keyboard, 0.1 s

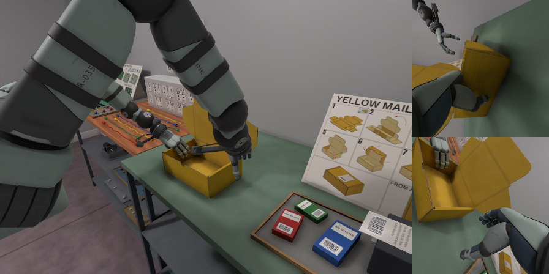R 70 340 543, 11 98 15, 27 -17 95, 72, tips 12 -3 104, 18 81 105, 4 82 105, -10 83 102. L -123 439 797, 44 88 14, -65 21 73, 3, tips 11 -34 102, 17 -49 105, 4 -50 105, -11 -52 102. Base. Camera 1317, -3 41 91, 100 6 0

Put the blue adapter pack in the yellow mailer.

R> d4 r1 s6 e4 j1 L> x3
